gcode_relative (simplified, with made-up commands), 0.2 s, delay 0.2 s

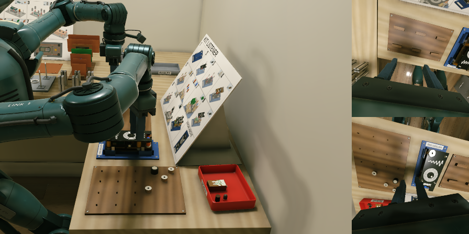R 420 -1 95, -1 1 -100, -41 91 1, 25. L 347 284 131, 0 0 -100, -2 -100 0, 68. Base. Camera 409 -849 584, 12 88 -46, 99 -9 7

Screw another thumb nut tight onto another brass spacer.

T1 G91 G1 X30.6 Y-16.8 Z-11.1 A0.1 B0.3 C22.0 S24.8
